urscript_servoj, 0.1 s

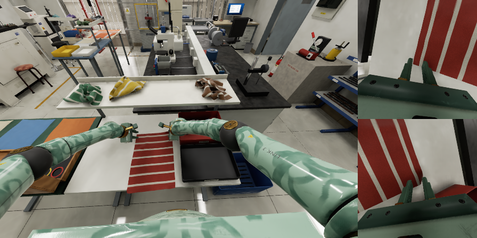R joints 67 -6 -119 38 81 -29 -17, 572 32 37, 43 29 -86, 90 -8 43, 26. L joints 55 34 -86 57 88 -33 -61, 575 254 32, 43 -28 -86, -90 -6 -43, 26. Torso joints 451. Base. Head -3 48. Camera 112 -4 687, 67 -3 -74, -5 -100 0
servoj([1.1635, -0.0963, -2.0728, 0.6628, 1.4154, -0.5051, -0.2998]) # right
rq_move(195) # right
servoj([0.9675, 0.6015, -1.5039, 0.9929, 1.5368, -0.5764, -1.0686]) # left
rq_move(196) # left
set_torso([0.451])
set_base([0.000, 0.000, 0.0000])
set_head([-0.0514, 0.8362])

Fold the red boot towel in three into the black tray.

servoj([1.1946, -0.0707, -2.0908, 0.7383, 1.3665, -0.5165, -0.2115]) # right
rq_move(188) # right
servoj([0.9958, 0.6230, -1.5446, 1.0335, 1.5377, -0.5815, -1.0249]) # left
rq_move(189) # left
set_base([0.000, 0.000, 0.0002])
set_head([-0.0537, 0.8376])
